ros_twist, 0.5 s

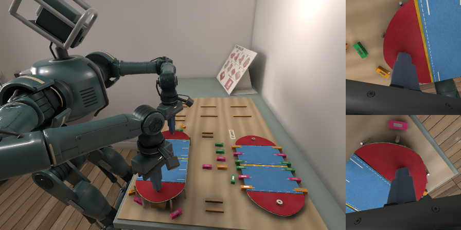R 421 -298 75, 0 0 -100, -50 -86 0, 0. L 420 5 73, 1 0 -100, -50 -87 0, 0. Base. Camera 547 -679 494, -15 88 -45, 99 14 -7

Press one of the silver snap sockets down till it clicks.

right_twist: {linear: {x: 0.000, y: 0.000, z: -0.007}, angular: {x: 0.00, y: 0.00, z: 0.00}}
right_gripper: {position: 0.000}
left_twist: {linear: {x: 0.000, y: 0.000, z: -0.006}, angular: {x: 0.00, y: 0.00, z: 0.00}}
left_gripper: {position: 0.000}
cmd_vel: {linear: {x: 0.000, y: 0.000}, angular: {z: 0.000}}
